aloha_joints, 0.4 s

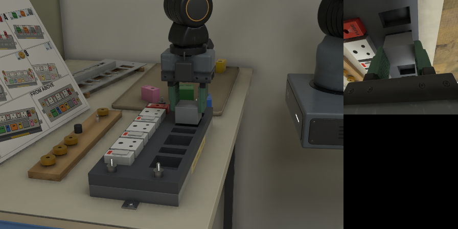R joints -34 25 111 1 44 130, 411 234 81, -1 0 -100, -99 12 1, 44. Torso joints 475. Base. Camera 345 1098 381, 11 -93 -35, -99 -11 -1
[-0.586, 0.435, 1.944, 0.009, 0.768, 2.273, 0.47, 0.475, 0.000, 0.000, 0.000]

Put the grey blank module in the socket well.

[-0.586, 0.457, 1.948, 0.009, 0.742, 2.273, 0.36, 0.475, 0.000, 0.000, 0.000]
